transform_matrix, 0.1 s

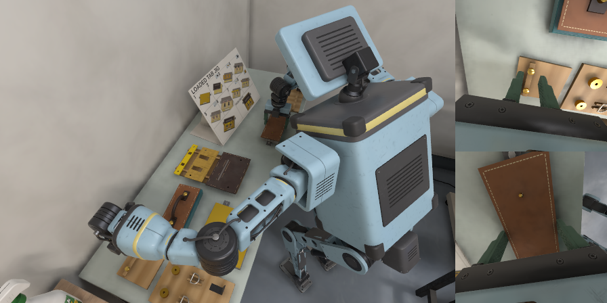R 451 -17 30, 0 0 -100, -83 -56 0, 89. L 238 774 58, -1 -1 -100, -83 -55 1, 29. Base. Camera -219 667 877, 58 -34 -74, -55 -83 -4
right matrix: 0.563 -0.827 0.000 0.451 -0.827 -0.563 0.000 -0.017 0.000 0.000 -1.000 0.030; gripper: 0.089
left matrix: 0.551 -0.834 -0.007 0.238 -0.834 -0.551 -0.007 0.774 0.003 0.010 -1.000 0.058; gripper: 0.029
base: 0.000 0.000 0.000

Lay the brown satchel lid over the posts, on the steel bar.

right matrix: 0.562 -0.827 -0.001 0.451 -0.827 -0.562 0.001 -0.016 -0.002 0.000 -1.000 0.030; gripper: 0.104
